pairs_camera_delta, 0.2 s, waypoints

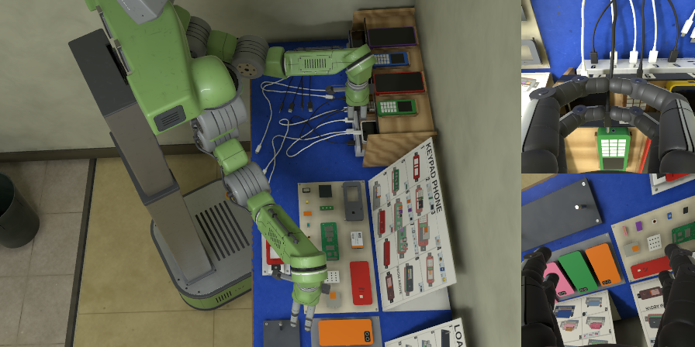R 123 322 1542, 6 46 88, 29 -86 43, 126, tips 18 -74 147, 18 74 147, -18 74 147, -18 -74 147. L 293 -190 1838, 10 46 88, 3 -89 46, 0, tips 18 7 130, 18 -5 130, -18 -9 130, -18 10 129. Base. Camera 2527, -6 -46 -88

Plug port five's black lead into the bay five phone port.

R: position x=+0 y=+0 z=+0 index index_x=+0 index_y=+0 index_z=+0 middle middle_x=+0 middle_y=+0 middle_z=+0 ring ring_x=+0 ring_y=+0 ring_z=+0 | L: position x=+0 y=+0 z=+2 rotation rx=-0.1 ry=+0.7 rz=+0.0 thumb thumb_x=+0 thumb_y=-10 thumb_z=-7 index index_x=+0 index_y=+16 index_z=-10 middle middle_x=+0 middle_y=+16 middle_z=-10 ring ring_x=+0 ring_y=-14 ring_z=-9 | base forward=+0 left=+0 turn_left=+0.0
